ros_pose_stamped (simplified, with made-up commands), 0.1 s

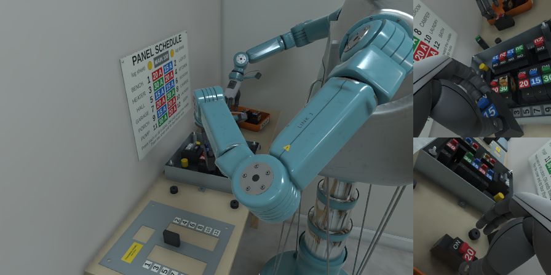R 443 -272 92, 0 0 -100, 22 98 0, 55, tips 15 11 124, 23 82 125, 6 82 125. L 398 131 167, 0 0 -100, -51 86 0, 37, tips 16 -20 124, 24 -72 126, 7 -72 125. Base. Camera 137 806 631, 32 -80 -51, -94 -35 -3
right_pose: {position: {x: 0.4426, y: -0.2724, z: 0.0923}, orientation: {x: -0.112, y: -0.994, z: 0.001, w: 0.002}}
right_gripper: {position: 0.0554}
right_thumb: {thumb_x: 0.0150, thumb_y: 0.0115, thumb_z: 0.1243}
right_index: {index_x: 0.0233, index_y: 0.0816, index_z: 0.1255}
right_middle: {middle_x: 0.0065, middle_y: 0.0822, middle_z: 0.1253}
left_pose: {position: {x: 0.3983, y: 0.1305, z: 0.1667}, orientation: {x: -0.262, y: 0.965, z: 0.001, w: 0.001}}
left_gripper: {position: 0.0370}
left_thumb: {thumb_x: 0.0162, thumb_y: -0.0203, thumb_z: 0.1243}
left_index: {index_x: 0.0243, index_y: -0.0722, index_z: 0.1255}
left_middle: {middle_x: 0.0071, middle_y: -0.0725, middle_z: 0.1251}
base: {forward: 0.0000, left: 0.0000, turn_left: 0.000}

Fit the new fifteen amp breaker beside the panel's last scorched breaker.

right_pose: {position: {x: 0.4430, y: -0.2726, z: 0.0919}, orientation: {x: -0.112, y: -0.994, z: 0.001, w: 0.002}}
right_gripper: {position: 0.0552}
right_thumb: {thumb_x: 0.0150, thumb_y: 0.0116, thumb_z: 0.1243}
right_index: {index_x: 0.0233, index_y: 0.0813, index_z: 0.1255}
right_middle: {middle_x: 0.0065, middle_y: 0.0821, middle_z: 0.1253}
left_pose: {position: {x: 0.3984, y: 0.1033, z: 0.1671}, orientation: {x: -0.189, y: 0.982, z: -0.002, w: 0.000}}
left_gripper: {position: 0.0221}
left_thumb: {thumb_x: 0.0199, thumb_y: -0.0560, thumb_z: 0.1114}
left_index: {index_x: 0.0218, index_y: -0.0526, index_z: 0.1203}
left_middle: {middle_x: 0.0060, middle_y: -0.0548, middle_z: 0.1190}
base: {forward: 0.0000, left: -0.0001, turn_left: 0.000}
